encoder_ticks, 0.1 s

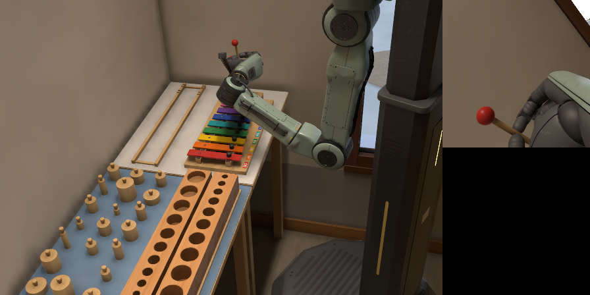R joints -13 -1 120 -77 -84 143, 562 -140 939, 87 -47 -18, -47 -88 1, 0, tips 22 43 128, 25 65 130, 8 54 76, -13 52 68. Torso joints 524. Base. Camera -510 1148 1814, 54 -59 -60, -77 -63 -8
1903,2033,3412,1168,1095,3678,0,22,43,128,25,65,130,8,54,76,-13,52,68,524,0,0,2048

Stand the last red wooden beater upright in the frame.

1928,1994,3397,1136,1117,3814,0,22,49,126,26,60,128,8,53,76,-13,52,68,524,0,0,2048
